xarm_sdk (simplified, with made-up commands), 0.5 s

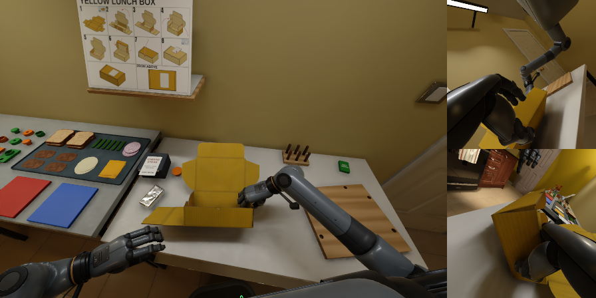R 396 -160 863, -3 11 -99, 11 99 11, 8, tips 17 42 122, 25 68 124, 6 65 124, -14 64 119. L 269 170 971, 21 -65 -73, -20 70 -69, 53, tips 17 -13 124, 27 -82 125, 6 -84 125, -16 -83 121. Base. Camera 128 -12 1503, 68 -10 -72, -15 -99 0
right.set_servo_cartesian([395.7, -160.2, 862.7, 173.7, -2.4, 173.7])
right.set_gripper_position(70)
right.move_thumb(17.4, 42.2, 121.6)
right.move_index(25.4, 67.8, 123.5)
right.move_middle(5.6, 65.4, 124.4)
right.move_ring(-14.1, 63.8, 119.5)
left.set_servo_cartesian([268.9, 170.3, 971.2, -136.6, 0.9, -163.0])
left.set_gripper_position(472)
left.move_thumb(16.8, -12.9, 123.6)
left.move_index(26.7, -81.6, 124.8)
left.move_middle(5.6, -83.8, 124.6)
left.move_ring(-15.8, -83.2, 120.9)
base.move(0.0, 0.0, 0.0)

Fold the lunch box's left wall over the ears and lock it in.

right.set_servo_cartesian([366.4, -165.1, 839.8, 156.6, 29.1, 161.7])
right.set_gripper_position(0)
right.move_thumb(18.6, 59.2, 114.9)
right.move_index(25.4, 58.6, 121.6)
right.move_middle(5.6, 57.0, 121.3)
right.move_ring(-14.3, 62.3, 119.1)
left.set_servo_cartesian([233.4, 195.0, 862.3, -133.7, 0.2, -146.2])
left.set_gripper_position(338)
left.move_thumb(16.9, -19.1, 123.6)
left.move_index(26.3, -72.0, 124.8)
left.move_middle(5.6, -74.2, 124.7)
left.move_ring(-15.4, -73.5, 120.9)
base.move(0.1, 0.0, 0.0)
